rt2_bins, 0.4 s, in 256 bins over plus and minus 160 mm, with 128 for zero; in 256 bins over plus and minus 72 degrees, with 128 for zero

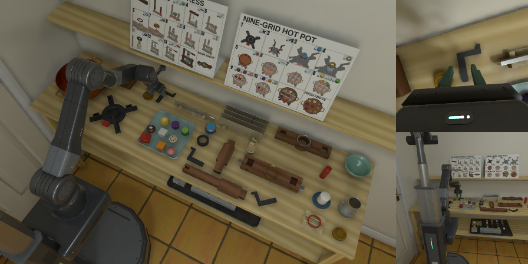R 760 -38 44, 34 -4 -94, -18 -98 -2, 42. Base. Camera -104 -689 1336, 48 24 -85, 44 -90 0

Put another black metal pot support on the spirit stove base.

0 132 126 124 128 141 138 157 128 128 128
